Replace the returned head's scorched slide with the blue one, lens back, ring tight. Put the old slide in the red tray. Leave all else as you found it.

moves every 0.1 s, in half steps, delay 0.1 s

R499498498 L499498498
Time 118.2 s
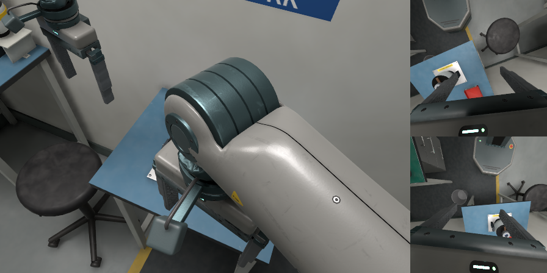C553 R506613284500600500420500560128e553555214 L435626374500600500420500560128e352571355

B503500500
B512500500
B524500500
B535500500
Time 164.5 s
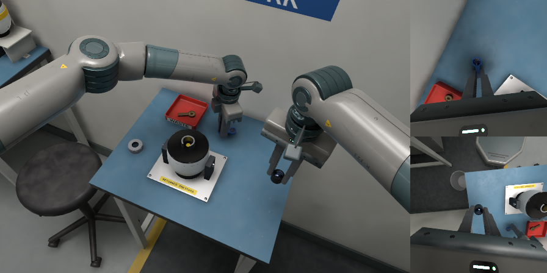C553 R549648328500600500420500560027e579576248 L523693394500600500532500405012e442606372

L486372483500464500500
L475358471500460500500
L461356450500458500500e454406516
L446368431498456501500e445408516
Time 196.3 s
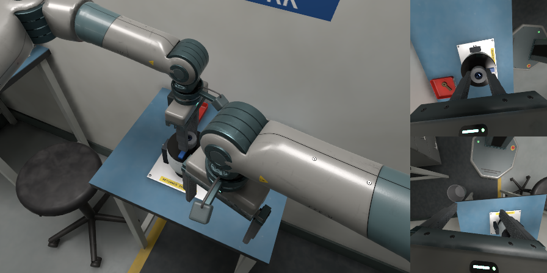C553 R513642300500600500420500560128e577566246 L495661360500600500449500414045e414583383

L497500499500640500500
L497500499500640500500
L497500499500640500500
L497502499500640500500
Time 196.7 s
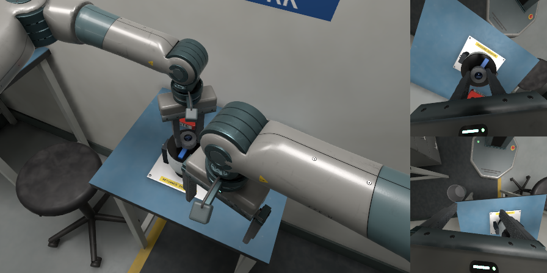C553 R513642300500600500420500560128e577566246 L495661360500600500402500481045e413586383

L497504499500640500500e503512501
L497506499500640500500
L497506499500640500500
L497504499500644500490
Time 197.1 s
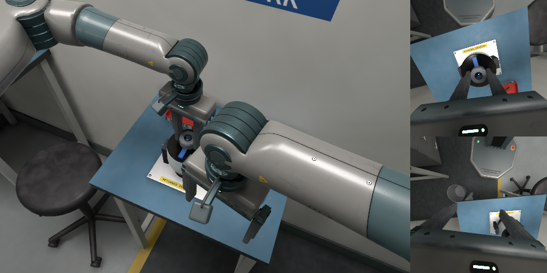C553 R513642300500600500420500560128e577566246 L495661360500600500419500559047e413588384

L497504499500642500490
L497502499500608500490
L496502497500562500500
L497500499500526500500
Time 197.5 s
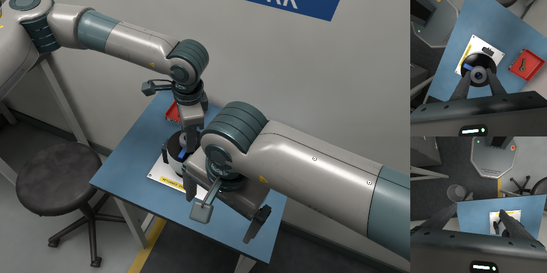C553 R513642300500600500420500560128e577566246 L495661360500600500478500598046e413590384

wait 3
L497500499
hold
hold
L497500499500504500520
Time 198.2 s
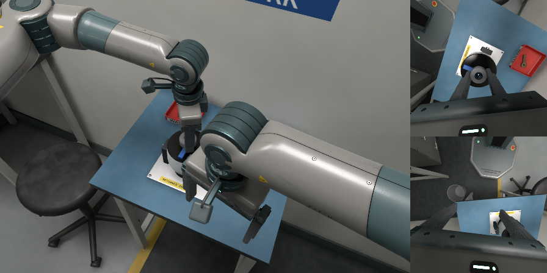C553 R513642300500600500420500560128e577566246 L495661360500600500484500599046e413590384

hold
hold
hold
L499492498
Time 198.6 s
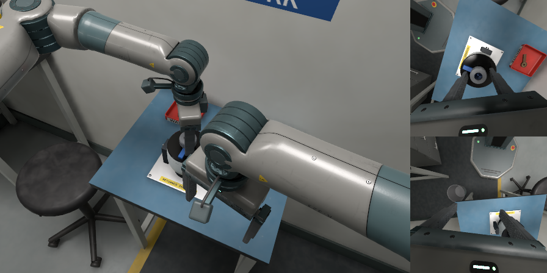C553 R513642301500600500420500560128e577566246 L495662360500600500485500599066e413590384

L499474498
L495452496e496468497
L487430489
L469424476
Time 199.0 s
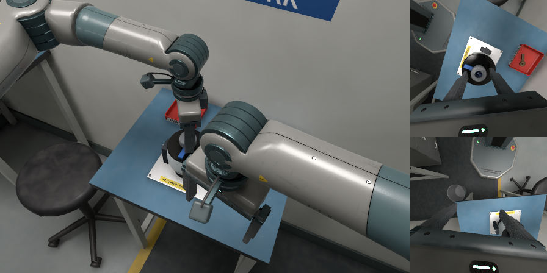C553 R513642301500600500420500560128e577566246 L495657360500600500485500599066e413588384

L437436452
L411456433500502500540
L398476426500502500540
L402490430500500500540e445490507
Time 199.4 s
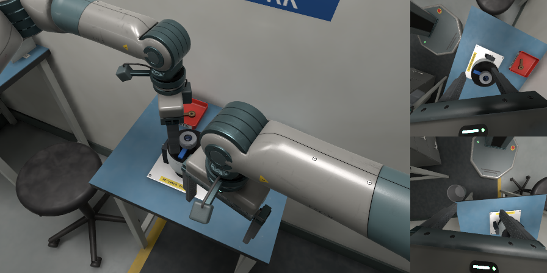C553 R513642300500600500420500560128e577566246 L484646352500600500486500599093e407581384

L417498440498500501523e455490504
L439500456e471496502
L465500474e485500501
hold
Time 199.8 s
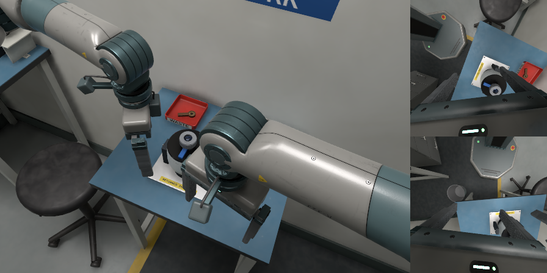C553 R513642301500600500420500560128e577566246 L471646343501600500486500599128e398579385

hold
hold
hold
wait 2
L500500496
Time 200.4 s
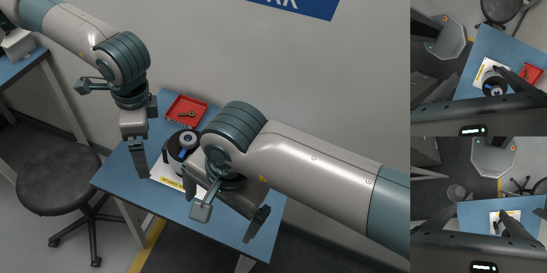C553 R513642301500600500420500560128e577566246 L470646342500600500486500599128e397579385

R499498498
hold
hold
hold
hold
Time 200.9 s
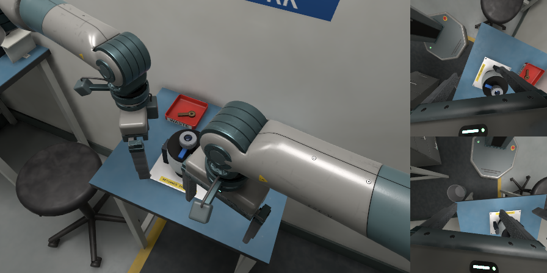C553 R513642301500600500420500560128e577566246 L470646342500600500486500599128e397579385

hold
hold
hold
hold
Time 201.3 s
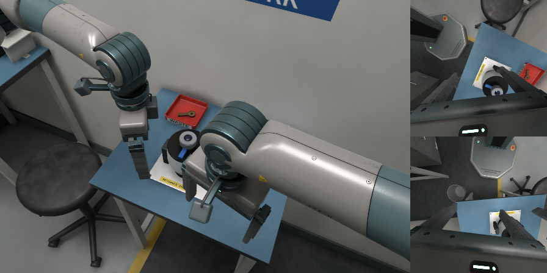C553 R513642301500600500420500560128e577566246 L470646342500600500486500599128e397579385

hold
hold
hold
hold
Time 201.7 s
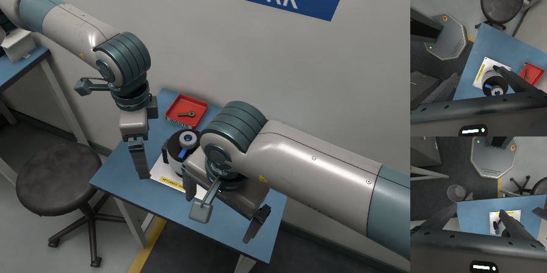C553 R513642301500600500420500560128e577566246 L470646342500600500486500599128e397579385

done
